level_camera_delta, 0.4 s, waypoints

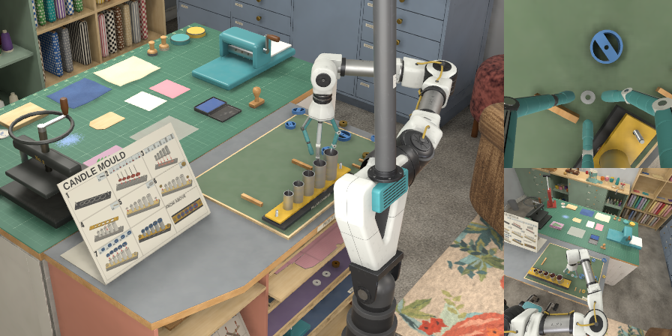R 227 1366 2149, 0 100 0, 77 0 -63, 42, tips 0 -27 199, 24 14 200, -24 14 200. Base. Camera 2275, 0 55 83, 100 -1 0

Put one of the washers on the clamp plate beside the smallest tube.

R500529500500500500488t500507499i493495499m507496499 B500500500
